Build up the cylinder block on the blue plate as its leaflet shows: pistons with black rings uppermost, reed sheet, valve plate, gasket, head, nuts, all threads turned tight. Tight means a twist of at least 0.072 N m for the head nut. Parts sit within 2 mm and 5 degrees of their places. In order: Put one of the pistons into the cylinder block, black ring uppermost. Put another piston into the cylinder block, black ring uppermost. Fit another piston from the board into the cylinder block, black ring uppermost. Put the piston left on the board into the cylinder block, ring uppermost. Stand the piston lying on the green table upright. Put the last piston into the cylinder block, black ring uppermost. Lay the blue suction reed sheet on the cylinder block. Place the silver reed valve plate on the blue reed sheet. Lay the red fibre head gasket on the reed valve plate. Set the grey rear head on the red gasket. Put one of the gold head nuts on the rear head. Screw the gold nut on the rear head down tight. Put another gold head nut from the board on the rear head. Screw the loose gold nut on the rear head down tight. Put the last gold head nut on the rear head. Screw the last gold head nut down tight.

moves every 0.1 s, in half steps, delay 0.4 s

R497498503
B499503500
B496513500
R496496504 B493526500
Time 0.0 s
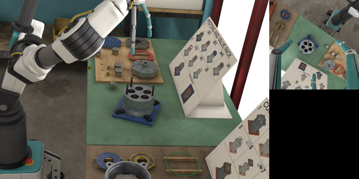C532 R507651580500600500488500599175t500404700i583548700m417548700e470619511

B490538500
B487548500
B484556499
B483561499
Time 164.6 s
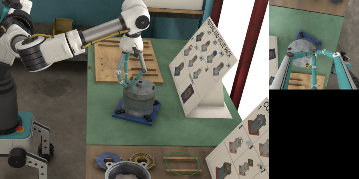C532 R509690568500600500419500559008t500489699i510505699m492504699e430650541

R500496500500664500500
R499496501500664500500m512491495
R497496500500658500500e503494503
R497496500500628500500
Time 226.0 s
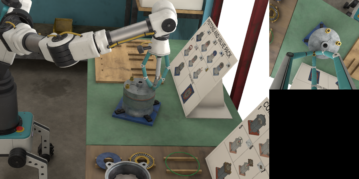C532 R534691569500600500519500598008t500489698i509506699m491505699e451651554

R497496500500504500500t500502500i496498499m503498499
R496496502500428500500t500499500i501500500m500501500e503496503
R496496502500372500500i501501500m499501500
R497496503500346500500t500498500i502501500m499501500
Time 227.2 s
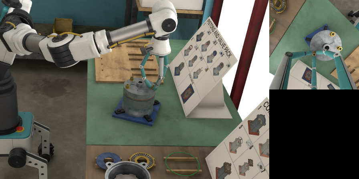C532 R534691569500600500456500590016t500486699i513508700m487507700e451652554

R497496503500334500500
R497496503500334500500
R497496503501332499500
R496496502500332500500
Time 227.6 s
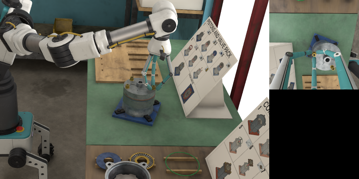C532 R534691569500600500402500521019t500484700i514508700m486508700e451651555

R496498502500332500500
R497498503500332500500e504498504
R497496503500332500500
R497496503500332500500
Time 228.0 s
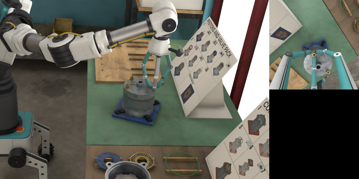C532 R534691569500600500423500437020t500484699i514508700m486508700e451652555

R496496502500332500500
R499496501500332500500t500503500i497498500m503498500
R497496500500334500500t500505500i495497500m505497500
R496498502500342500500t500505500
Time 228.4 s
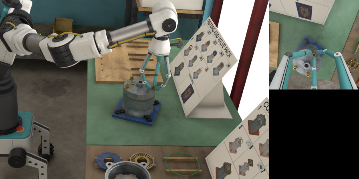C532 R534691569500600500502500400020t500484699i514508700m486508700e451651555

R497498503500382500500t500501500i495497500m505497500
Rt500503499i496498498m503498499
Rt500507498i491495496m508495497
Rt500511496i487492494m513493494
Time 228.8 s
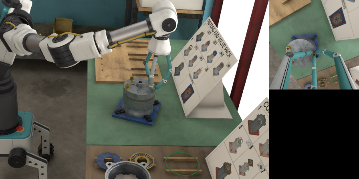C532 R534691569500600500584500446012t500487700i511506700m490506700e452652555

Rt500511496i487491494m514493494
R496496502500498500500
hold
Rm514494494
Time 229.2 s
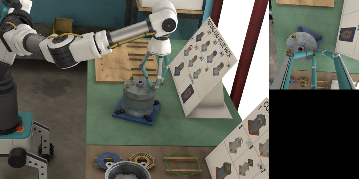C532 R534691569500600500593500464009t500489699i509506699m491505700e452652555

hold
hold
hold
hold
R496494502
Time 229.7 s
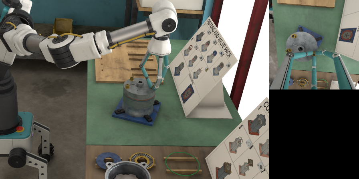C532 R534691569500600500594500465008t500489699i509506699m491505699e452652555

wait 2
R496494502500550500500e506494505
R496496502500600500500
R496496502500640500500
R497496503500658500500
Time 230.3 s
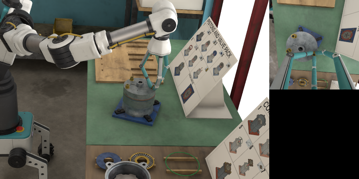C532 R534691569500600500594500465008t500489699i509506699m492505699e451652555

R497496503500664500500t500509497m511492495
R497494503500666500500
R497494503500666500500e504496504
R499496501500666500500
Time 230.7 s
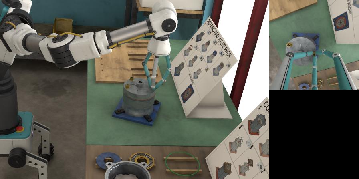C532 R534691569499600500548500412008t500489699i510504699m493506699e451652555

R499494501499666499500
R499496501499666499500
R497496503500666500500
R496496502500666500500
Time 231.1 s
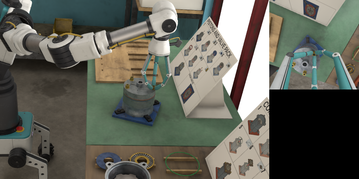C532 R534691569499600501462500408008t500489699i510504699m492506699e451651555

R497496500500666500500i486492494m512491494
R497496500499666501500
R497496500500666500500e507496504
R497496503500666500500
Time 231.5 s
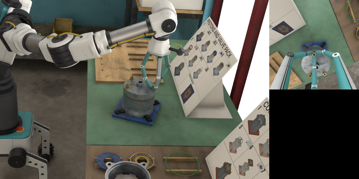C532 R534691569500600501404500471008t500489699i509505699m492506699e451652554

R497494503500666500500
R497496503500668500500
R497496500500668500500
R497496500499666501500
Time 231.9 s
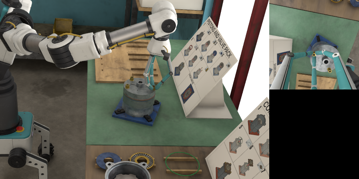C532 R534691569500600501418500557008t500489699i509505699m491505699e451652554

R497494500499666501500e503496506
R497494500499660501500
R496494502500630500500
R496494502500586500500t500507498i490494496m510494496
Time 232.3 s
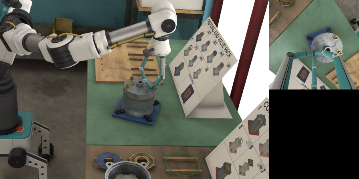C532 R534691569500600500493500600008t500489699i509505699m491506699e451652554

R496494502500510500500t500502499i496498499m503498499
R497494503500442500500t500499500i500501500m499500500
R497496503500392500500t500498500i501500500m498500500
R497496503500368500500t500498500i501500500
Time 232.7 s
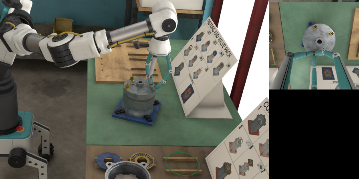C532 R534691569500600500555500584009t500489699i510505699m491506699e451651554

R497498503500358500500t500498500i502500500m498501500
R497498503500356500500t500497500i503501499m498502499
R496496502500354500500i503501499e499500501
R496496502500354500500m498501500
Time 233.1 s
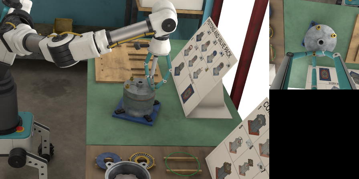C532 R534691569500600500505500600014t500487699i511507700m489507699e451651555

R496496502501354499500t500499500
R497496503501354499500
R497498503501356499500
R496496502500362500500
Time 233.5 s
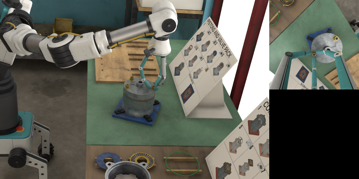C532 R534691569500600500441500581019t500484699i514508699m487508699e451651554

R496496502499390499500
R496498502499426499500
R497498503500460500500
hold
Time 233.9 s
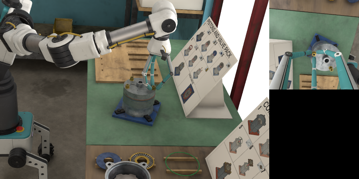C532 R533691569500600501400500508020t500484699i514508699m486508699e451652554

hold
hold
hold
hold
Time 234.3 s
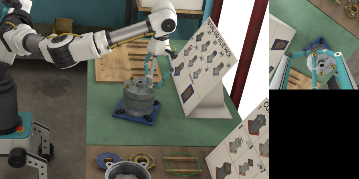C532 R533691569500600500401500484020t500484699i514508699m486508699e451652554

R499496501499502499500
R499496501499506499500t500502500i498499500m502499500
Rt500504500i497498500m503498500
Ri497498500m504498500
Rt500504500i497498500m503498500
Rt500504500i497498500m503498500
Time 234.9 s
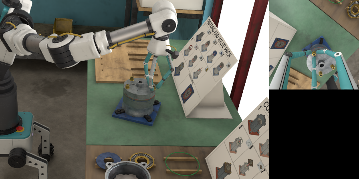C532 R534691569500600500401500484019t500484699i514508699m486508699e451652555

Rt500504500i497498500m499500500
Rt500501500i499500500m501499500
Rt500509496i488494495m513492495
Rt500516493i479489490m523487490
Rt500517493i479488490
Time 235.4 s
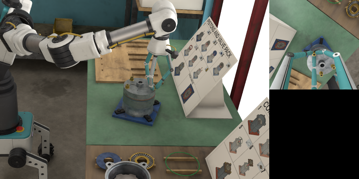C532 R534691569500600500401500486008t500490699i509505699m491505699e451652555

R496496502500502500500m521488490
R496496502500510500500m522487490
R496496502500518500500i479487490m522487489
R496496502500526500500t500517493m523487489
R496496502500530500500i478487489
R497496503500536500500t500518493i477487489m523486488
R496496502500540500500t500519492i474487488m524484487
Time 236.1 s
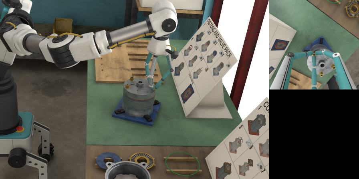C532 R534691569500600500401500489007t500490698i509505699m491505699e451652555

R497496503500546500500t500522491i471486486m527482485e502494504
R496496502500550500500
R496496502500552500500
R496496502500554500500i470486485m527481485
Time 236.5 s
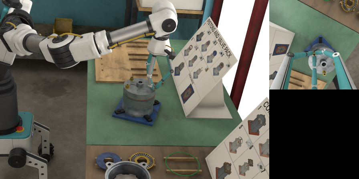C532 R534691569500600500400500505007t500490698i510504699m492506699e451652555

R497496503500554500500
R497496503500554500500
R497496503499554499500
R497496503499554499500
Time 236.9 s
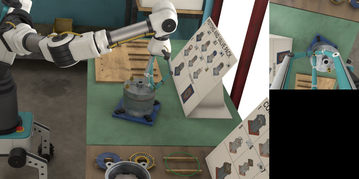C532 R534691569500600500406500535007t500491698i509504698m492506699e451651555

R497496503499554499500
R497496503500554500500
R497496503500554500500
R497496503500554500500m526480485
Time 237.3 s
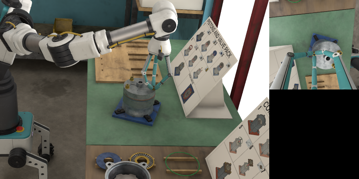C532 R534691569500600500420500560007t500491698i509504698m492506699e451651554

R497496503500554500500
R497496503500554500500i469488485m525479485
R497496503500554500500
R497496503500554500500
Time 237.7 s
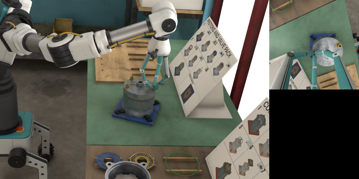C532 R534691569500600500438500579007t500491698i510504698m493507699e451651555

R497496503500554500500
R497496503500554500500i468489485m524478486
R497496503499554499500
R497496503499554499500
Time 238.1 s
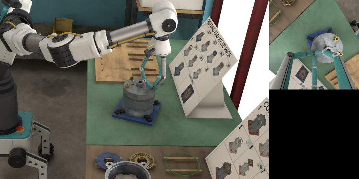C532 R534691569500600500463500593007t500491698i510503698m493506698e451651555

R497496503500548500500
R497496503500542500500i467490485m523477486
R497496503500532500500
R497496503500522500500
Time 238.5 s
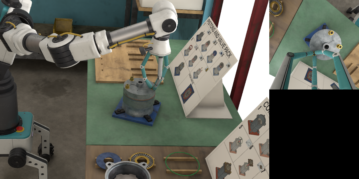C532 R534691569500600500495500600007t500491698i510503698m493506698e451652555

R497496503500516500500i466492485m522476486
R497496503500514500500
R497496503500512500500
R497496503500512500500t501522491m522475486
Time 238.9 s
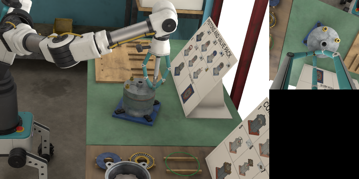C532 R534691569500600500515500599007t500490698i510503698m493507698e452652555

R497496503501512499500
R497496503501512499500
R497496503499512499500t501522491i465493485m521474486
R497496503499512499500
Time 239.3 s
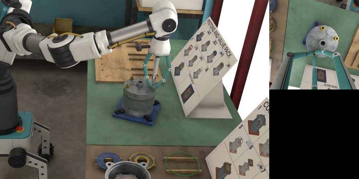C532 R534691569500600500521500598007t500490698i510503698m493506698e452652555

R497496503500512500500e504494504
R497496503500514500500
R497496503500498500500
hold
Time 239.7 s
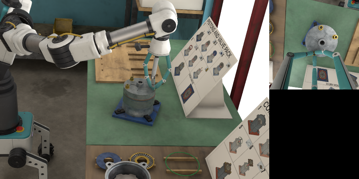C532 R534691569500600500527500596007t500490698i510503699m493506698e451652555

hold
Rt501522491i465493484m522473485
hold
Rt501518493i474490488m520483489
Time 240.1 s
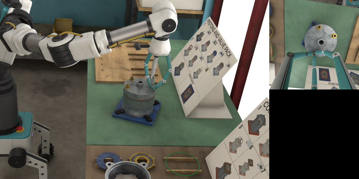C532 R534691569500600500530500595007t500490698i510504699m492506698e451651555

Rt500507498i489498497m507492497
Rt500499500i500501500m499500500
Rt500499500i501501500m499500500
Rt500499500i501501500m498500500
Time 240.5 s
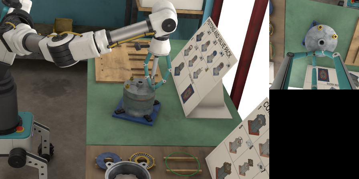C532 R534691569500600500527500596007t500490698i510504698m492505699e451651555

Rt500499500i501501500m498501500
R496498502t500497500i503502500m496502500
Rt500496500m497501500
Rt500498500m498501500
Rt500499500i501502500m498501500
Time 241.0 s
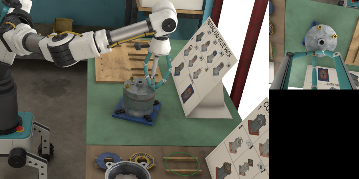C532 R534691569500600500528500596012t500488699i512505699m490507699e451651555

R499494501t500499500
R499480501i500502500
R497458503t500497500i502502500m497501500
R489424512t500492500i507505500m493504500e508456526
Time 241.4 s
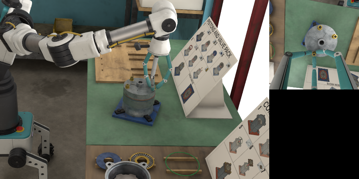C532 R534691569500600500528500596020t500484699i515507699m486509699e451651554

R480396522t500491500m492504500e502436531
R456384552i505503500e481420524
R433388583e467416516
R419408602e462430506
R414426603e460442502
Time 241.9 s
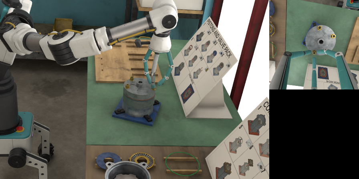C532 R533685569500600500528500596032t500478699i519511699m481511699e451646557

R428450586e470462500
R445466566
R465478541
R480488522
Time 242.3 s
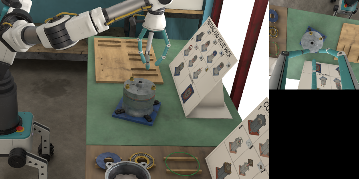C532 R523667583501600499528501596040t500474699i523513699m477513699e445633559

hold
hold
hold
hold
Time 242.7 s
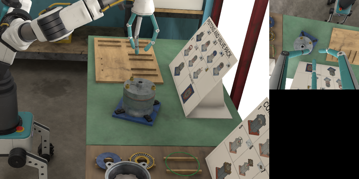C532 R516663591501600499528501596040t500474699i523513699m477513699e443630559

hold
hold
R499498504
hold
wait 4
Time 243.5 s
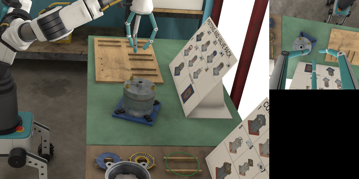C532 R516663592500600500528500596040t500474699i523513699m477513699e443630559

hold
hold
hold
hold
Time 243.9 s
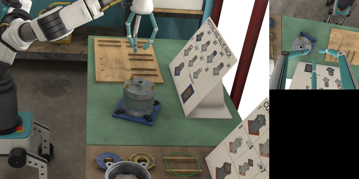C532 R516663592500600500528500596040t500474699i523513699m477513699e443630559

hold
hold
hold
hold
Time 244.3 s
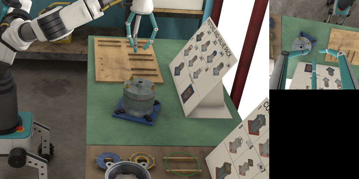C532 R516663592500600500528500596040t500474699i523513699m477513699e443630559

done
